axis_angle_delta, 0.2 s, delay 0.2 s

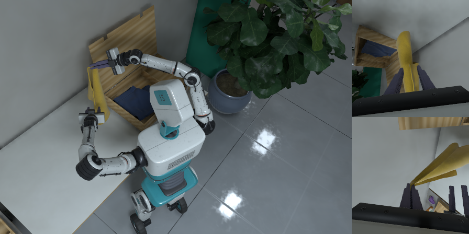R 558 189 1390, 55 69 -47, -63 -2 -78, 3. L 458 251 1163, 74 -35 -57, 42 91 0, 46. Base. Camera -505 532 2528, 42 -40 -82, -54 -83 13

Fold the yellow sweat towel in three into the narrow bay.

right position: 0.0 0.0 0.0; rotation: 0.99 -0.09 -0.08 0.2; gripper: 0.0
left position: 3.0 -1.6 -2.2; rotation: -0.29 -0.95 -0.12 0.2
base: 0.0 0.0 0.0
